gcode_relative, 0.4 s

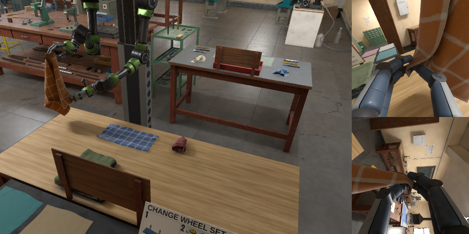R 655 -112 1288, 93 -37 -5, 5 -1 100, 0, tips 0 -3 145, 12 3 147, -12 4 147. L 667 -7 1016, 94 -33 -13, -35 -88 -32, 0, tips 0 6 146, 12 -4 146, -12 -2 147. Base. Camera 1829 1107 1832, -80 -29 -53, -36 93 3

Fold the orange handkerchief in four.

T1 G91 G1 X-17.2 Y-16.3 Z-4.7 A0.6 B2.6 C2.9 S0.5
T2 G91 G1 X-18.6 Y23.5 Z23.5 A9.7 B0.0 C-0.2 S0.0
